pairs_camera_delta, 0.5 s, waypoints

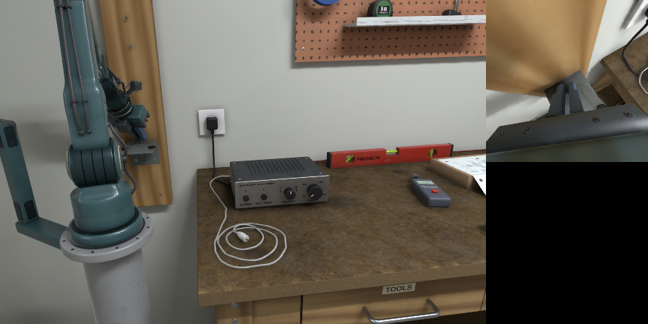R -312 -79 1035, 15 51 85, 98 4 -19, 9. Camera 1271, -3 -94 -34

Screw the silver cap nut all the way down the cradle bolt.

position x=+0 y=+0 z=+1 rotation rx=+0.8 ry=+26.9 rz=+9.9 grip=-1
